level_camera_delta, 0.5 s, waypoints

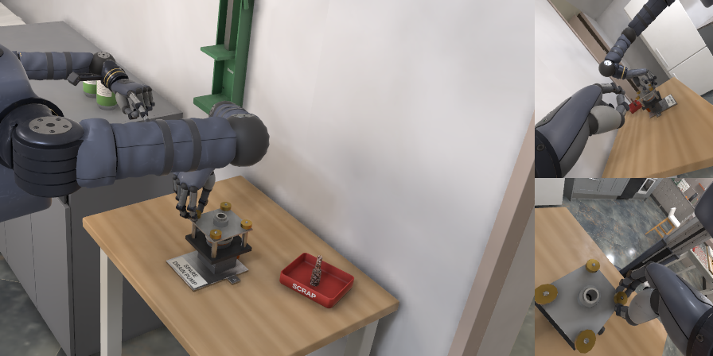R -60 825 1248, 1 100 0, -54 0 -84, 17, tips 14 31 124, 24 63 125, 5 63 125, -10 40 63, -21 40 56. L -231 759 1515, 43 77 -47, -52 64 57, 0, tips 32 -78 95, 29 -109 121, 6 -40 64, -10 -38 59, -22 -37 55. Camera 958, 6 50 86, 99 -12 0

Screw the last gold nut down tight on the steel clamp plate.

R499500499501622500485t504520494i498490497m500490496r500500495l500500497 L500499499500500500500t500499499i500499501m500500500r500500500l500500500
